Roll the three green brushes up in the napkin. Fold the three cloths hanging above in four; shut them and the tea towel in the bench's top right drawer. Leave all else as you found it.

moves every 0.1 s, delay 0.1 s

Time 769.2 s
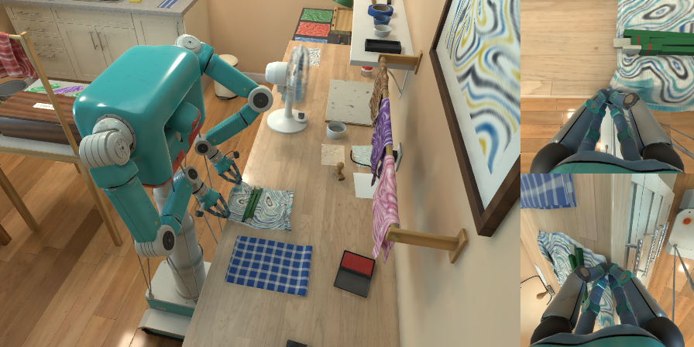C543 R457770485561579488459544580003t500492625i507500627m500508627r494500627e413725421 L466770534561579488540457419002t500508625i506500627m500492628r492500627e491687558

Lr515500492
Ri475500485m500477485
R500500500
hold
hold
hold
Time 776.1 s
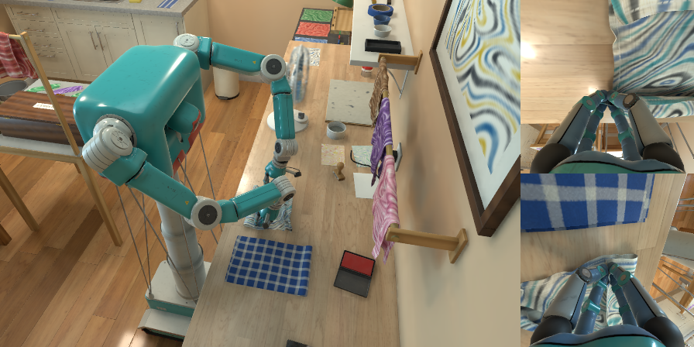C543 R490768474462592508450472582001t500494624i508500628m500509626r495500627e448706433 L498768524471596505552520417001t500507625i506500626m500493625r492500626e501663569

hold
hold
R499498500
R498498500 L500498501
hold
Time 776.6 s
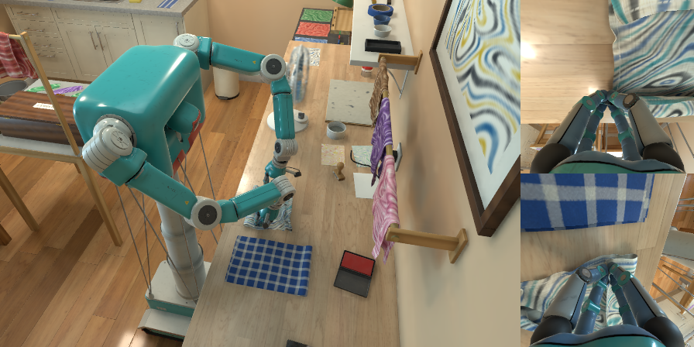C543 R490768474462592508450472582001t500494624i508500628m500509626r495500627e448706433 L498768524471596505552520417001t500507625i506500626m500493625r492500626e501663569

hold
hold
R500499500499500499500t500512493i477500486m500480487r520500488 L500499500t500492496i489500494m500510494r513500493
R501499500499500497500t500503496i490500492m500491493r508500493 L501500500500500498500t500499498i498500497m500502497r504500496
R501499499499500496500t500493498i505500496m500503496r491500498 L501500500500500497500t500507498i507500497m500494498r495500497
R501499499499500496500t500490500i510500497m500508498r486500499 L501499500500500497500t500509499i510500498m500491499r492500498
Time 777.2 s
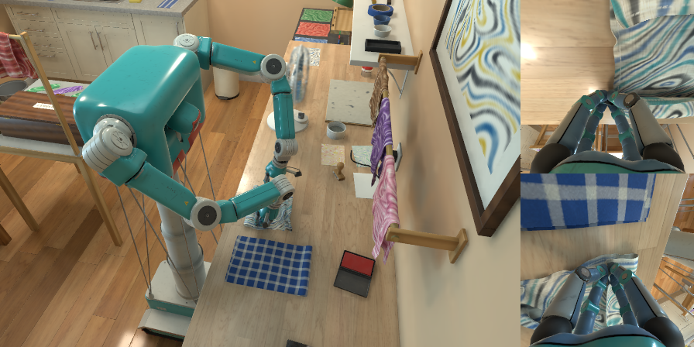C543 R490768474465593507449474582003t500493623i508500627m500509625r495500626e448706433 L499768524473596505552519417003t500508624i507500625m500492624r491500625e501663569

R502499499499500496500t500489501i510500497m500508499r487500497 L502499500499500498500t500509499i511500498m500491499r491500498
R502499500500500496500t500494501i507500499 L502499500499500498500t500505500i508500499r494500499
R501499500500500495500t500498500m500503501r497500499 L502499500500500497500t500501500i503500500m500497500r497500500
R501499500499500495500t500499500i502500500m500502500r498500500 L501499500500500497500t500502500i503500500m500497500r497500500
R503499499498500494500 L503499499499500496500
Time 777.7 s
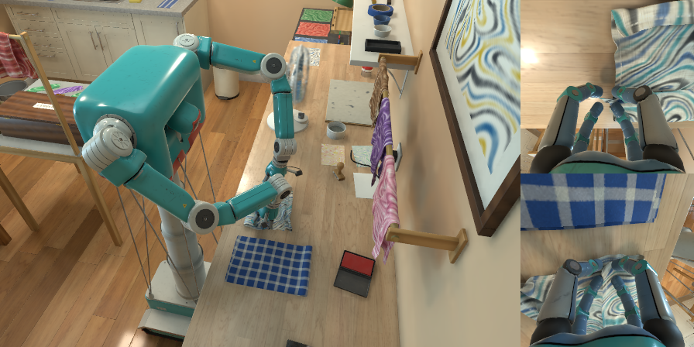C543 R491768473472596506448479583022t500482623i517500623m500517623r482500623e446708431 L501768524477597505553517417021t500517623i517500623m500483623r483500623e501662569

R505498499498500493500m500501500 L505499499499500495500t500501500i501500500
R506498499499500493500 L506499499499500494500e500499503
R506498498499500493500 L506499499498500493500e500500506
R506499498498500492500 L507499500498500494500e501498501
R506498499498500492500t500497500i503500500m500503500r497500500 L507498499499500494500t500503500i503500500m500497500r497500500e501496497
